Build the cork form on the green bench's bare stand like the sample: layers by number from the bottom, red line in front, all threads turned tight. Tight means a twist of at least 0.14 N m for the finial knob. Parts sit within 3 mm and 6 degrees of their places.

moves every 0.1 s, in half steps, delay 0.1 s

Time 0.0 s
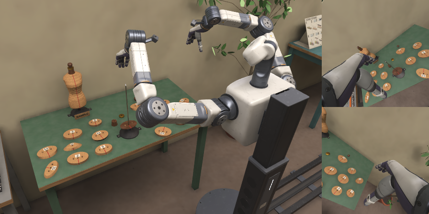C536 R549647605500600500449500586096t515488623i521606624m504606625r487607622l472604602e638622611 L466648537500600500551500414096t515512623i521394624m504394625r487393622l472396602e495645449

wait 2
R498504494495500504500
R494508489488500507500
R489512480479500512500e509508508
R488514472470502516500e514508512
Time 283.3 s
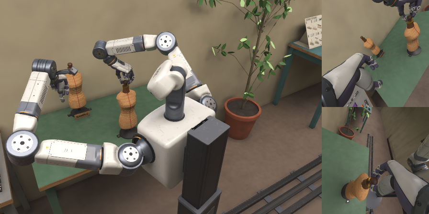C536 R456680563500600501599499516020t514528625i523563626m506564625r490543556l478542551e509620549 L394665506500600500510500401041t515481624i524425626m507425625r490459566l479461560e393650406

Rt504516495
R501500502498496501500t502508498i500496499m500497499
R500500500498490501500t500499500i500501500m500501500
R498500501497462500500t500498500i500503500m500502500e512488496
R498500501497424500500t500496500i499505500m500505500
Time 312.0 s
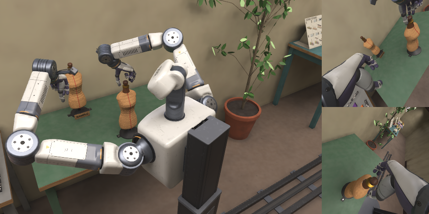C536 R455680563500600500577500563056t515511624i523582625m506583625r490540562l478540557e516616550 L394665506500600500510500401041t515481624i524425626m507425625r490459566l479461560e393649406

hold
Rr500500502
R500496500r500500502l500500502
R500486500
R503472500500498500500m500499500r500500502
R513458500500492500500r500500502l501500501
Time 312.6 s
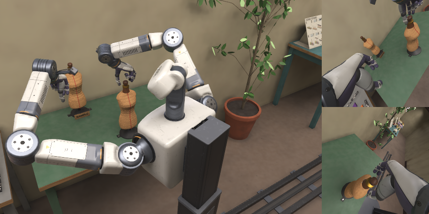C536 R455678563500600500577500564056t515511624i523582625m506583625r490540564l478539558e517615549 L394665506500600500510500401041t515481624i524425626m507425625r490459566l479461560e393649406

R524452501500484500500
R538464500500472500500
R548482503500464500500
R554492503500460500500e579484516
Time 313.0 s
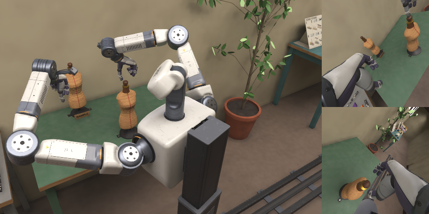C536 R461671563500600500567500574056t515511624i523582625m506582625r490540566l479539559e527612551 L394665506500600500510500401041t515481624i524425626m507425625r490459566l479461560e393649406

R554494503500460500500e582488517
R554494501500460500500e583494518
R554494501500460500500
R555494502500460500500
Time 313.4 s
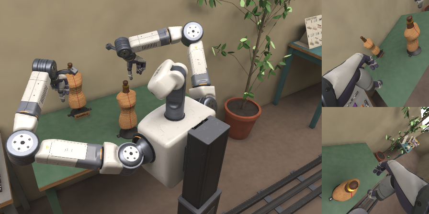C536 R472669564499600500544500590056t515511624i523582625m506582625r490540566l479539559e544610555 L394665506500600500510500401041t515481624i524425626m507425625r490459566l479461560e393649406

R554494503500460500500
R554494503500460500500
R552496502500460500500
R551496503500462500500
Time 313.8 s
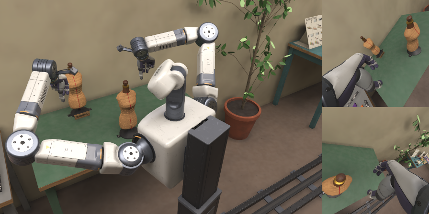C536 R483668564499600500517500599056t515511624i523582625m506582625r490540566l479539559e562615559 L394665506500600500510500401041t515481624i524425626m507425625r490459566l479461560e393649406

R545496502500466500500
R534498501499474498500
R524500501500482497500
R513500500
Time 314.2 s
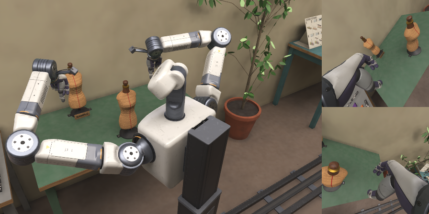C536 R491668565499600500495500600056t515511624i523582625m506582625r490540566l479539559e574621562 L394665506500600500510500401041t515481624i524425626m507425625r490459566l479461560e393649406

R504500499500498500500
hold
hold
hold
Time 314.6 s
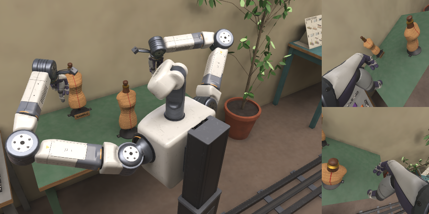C536 R492668564499600500493500600056t515511624i523582625m506582625r490540566l479539559e575622562 L394665506500600500510500401041t515481624i524425626m507425625r490459566l479461560e393649406

hold
hold
hold
hold
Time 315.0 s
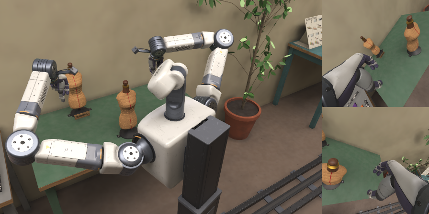C536 R492668565499600500493500600056t515511624i523582625m506582625r490540566l479539559e575622562 L394665506500600500510500401041t515481624i524425626m507425625r490459566l479461560e393649406

hold
hold
hold
hold
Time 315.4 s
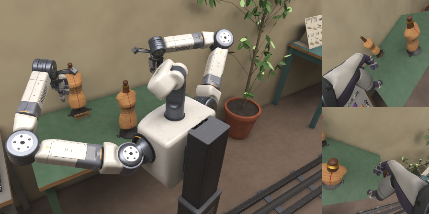C536 R492668565499600500493500600056t515511624i523582625m506582625r490540566l479539559e575622562 L394665506500600500510500401041t515481624i524425626m507425625r490459566l479461560e393649406

done
